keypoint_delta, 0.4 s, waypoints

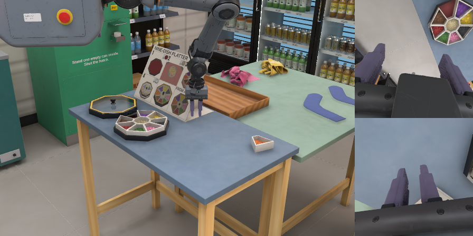R 82 729 1610, 0 100 0, -100 0 0, 22. L -372 386 1636, 0 100 0, 100 0 10, 94. Base. Camera 1674, 0 42 91, 100 0 0

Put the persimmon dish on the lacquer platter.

R619500426495500479505500520 L500500500500500500500500500 B500500500
